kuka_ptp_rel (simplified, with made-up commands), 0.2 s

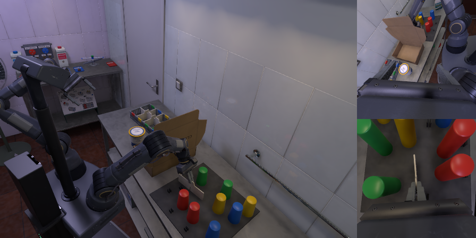R joints 32 31 21 101 112 -64 124, 435 -437 987, -6 -44 -89, -99 12 0, 3. L joints -37 -32 -12 100 8 83 106, 257 175 1370, 32 -68 -66, -92 -5 -40, 110. Torso joints 588. Base. Camera -310 -846 1982, 67 47 -57, 60 -79 6

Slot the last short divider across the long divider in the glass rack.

R: PTP_REL {A1 -0.16, A2 -1.54, A3 0.54, A4 -0.40, A5 1.44, A6 -1.21, A7 -1.60}
R: GRIP(0.1)
